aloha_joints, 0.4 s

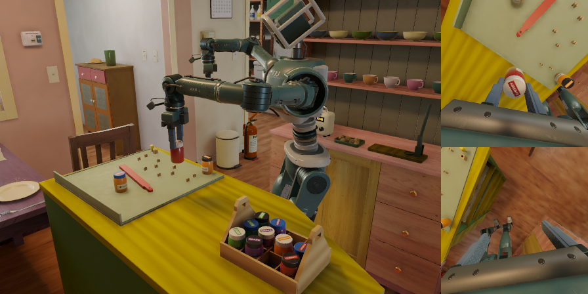R joints 138 62 -123 109 -67 94 -138, 400 -310 302, 0 0 -100, 0 -100 0, 110. L joints 103 53 -98 89 97 -91 13, 507 304 216, 1 0 -100, -39 -92 0, 42. Torso joints 474. Base. Camera 366 1465 624, -1 -94 -34, -100 2 -1
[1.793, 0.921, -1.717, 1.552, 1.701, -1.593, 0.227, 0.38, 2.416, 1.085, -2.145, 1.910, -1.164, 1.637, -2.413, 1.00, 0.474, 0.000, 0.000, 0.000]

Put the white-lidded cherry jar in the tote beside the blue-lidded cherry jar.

[1.854, 1.207, -1.732, 1.693, 1.685, -1.654, -0.091, 0.30, 2.417, 1.085, -2.145, 1.911, -1.163, 1.639, -2.412, 1.00, 0.474, 0.000, 0.000, 0.000]
